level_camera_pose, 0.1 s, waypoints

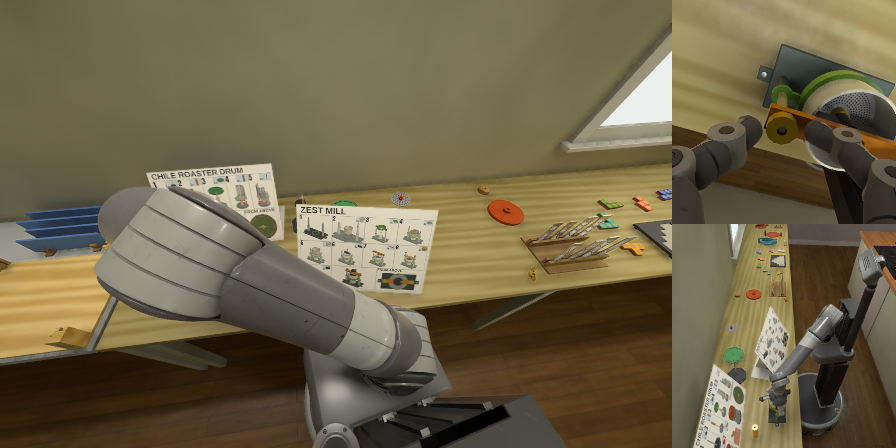R -409 647 328, 0 100 1, 92 0 39, 34, tips 0 -30 176, 30 113 166, 0 27 178, -30 117 164. Base. Head -16 52. Camera 826, 0 78 62, 100 0 0
R398662332500600501592500539034t500500500i500500500m500500500r500500500 B500500500 E500500

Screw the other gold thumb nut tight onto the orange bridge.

R398662332500600501566500575036i500511492m500501500r500507494
